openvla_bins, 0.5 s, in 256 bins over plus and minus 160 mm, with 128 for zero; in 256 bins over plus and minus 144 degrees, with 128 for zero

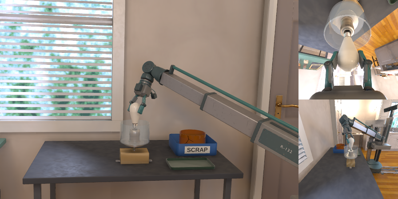R -69 53 1678, -34 91 -25, 76 10 -65, 54. Base. Camera 561, 3 -99 -15

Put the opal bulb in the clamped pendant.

128 143 131 128 128 128 122 128 128 128
